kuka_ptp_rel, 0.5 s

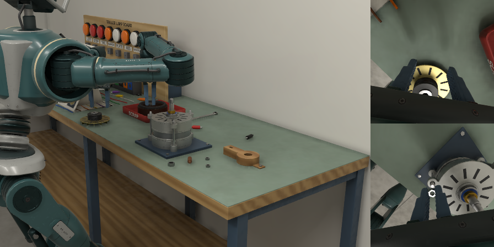R joints 91 40 -81 118 95 -98 -161, 380 -128 1000, 1 0 -100, 86 -51 1, 12. L joints 86 67 -94 121 84 -83 -80, 380 272 904, 1 0 -100, 71 -71 1, 56. Torso joints 381. Base. Camera -467 -1500 1412, 56 77 -29, 81 -59 0

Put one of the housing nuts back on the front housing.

R: PTP_REL {A1 -2.74, A2 0.32, A3 -1.66, A4 0.51, A5 -3.44, A6 2.04, A7 -0.21}
R: GRIP(0.0)
